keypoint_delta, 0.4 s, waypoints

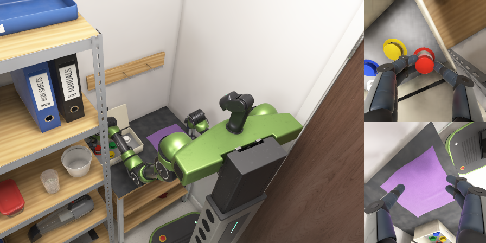R 242 1439 1264, 0 100 0, 13 0 -99, 84, tips 0 -51 146, 12 50 147, -12 50 147. L -305 1498 1138, 0 100 0, -100 0 2, 29, tips 0 24 145, 12 -22 147, -12 -23 146. Camera 2295, 10 72 68, 99 -14 0

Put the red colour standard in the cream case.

R500500499501499507501501497t500500499i500501499m500501499 L501500501514499500485499501t500489497i500510497m500510497
